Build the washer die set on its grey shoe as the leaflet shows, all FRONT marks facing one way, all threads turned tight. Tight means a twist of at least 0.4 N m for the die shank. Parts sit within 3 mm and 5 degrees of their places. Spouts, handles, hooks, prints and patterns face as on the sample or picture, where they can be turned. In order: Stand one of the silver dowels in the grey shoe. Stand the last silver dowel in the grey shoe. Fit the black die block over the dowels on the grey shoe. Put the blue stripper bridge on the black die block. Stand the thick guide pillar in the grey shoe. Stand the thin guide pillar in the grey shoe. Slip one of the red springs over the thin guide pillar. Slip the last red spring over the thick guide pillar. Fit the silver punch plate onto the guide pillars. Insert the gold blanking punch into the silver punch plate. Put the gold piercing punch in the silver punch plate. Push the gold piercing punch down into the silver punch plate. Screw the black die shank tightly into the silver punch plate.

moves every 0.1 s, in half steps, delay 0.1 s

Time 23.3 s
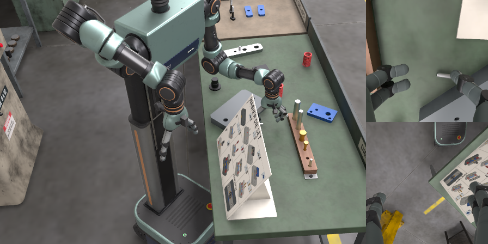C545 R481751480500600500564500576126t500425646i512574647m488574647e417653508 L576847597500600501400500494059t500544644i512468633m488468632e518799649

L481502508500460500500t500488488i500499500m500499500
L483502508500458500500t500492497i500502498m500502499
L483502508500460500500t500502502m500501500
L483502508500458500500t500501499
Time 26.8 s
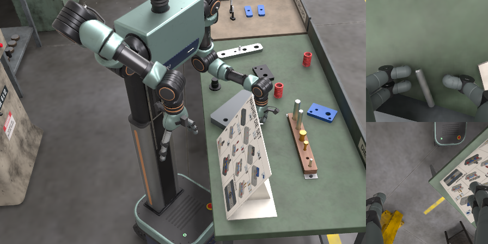C545 R481751480500600500564500576126t500425646i512574647m488574647e417653508 L567861602500600500456500410041t500529629i512472630m488471630e507798654

L496500496t500497500i500505500m500505500
L495498494t500498500i500505500m500505500
L493498495
L494500497t500498500i500505500m500504500
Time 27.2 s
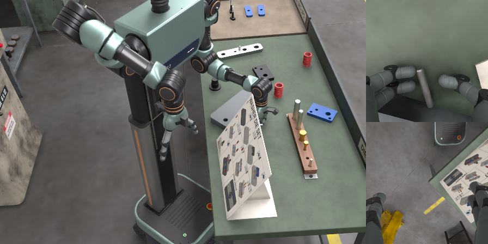C545 R481751480500600500564500576126t500425646i512574647m488574647e417653508 L566861600500600500456500410031t500525629i512477630m488477630e506799652

L496500498t500497500i500505500m500504500
Lt500497500m500504500
L498498500t500497500i500504500m500504500
Lt500496500i500504500m500504500
